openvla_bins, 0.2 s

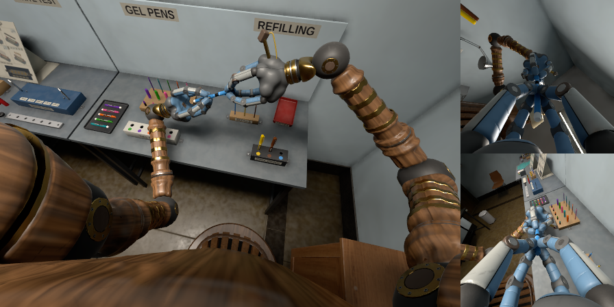R 4 -204 601, -85 8 52, 53 10 84, 6, tips 0 -12 178, 13 0 178, 0 14 178, -13 0 178. L -85 -196 657, 85 -8 -53, 22 -85 48, 4, tips 0 12 178, 12 1 178, 0 -12 178, -13 0 179. Camera 771, 0 -48 -87

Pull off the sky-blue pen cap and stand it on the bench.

133 128 125 128 128 128 0 128 128 128 128 128 128 128 128 128 128 128 128 128 128 128 128 128 128 0 128 128 128 128 128 128 128 128 128 128 128 128
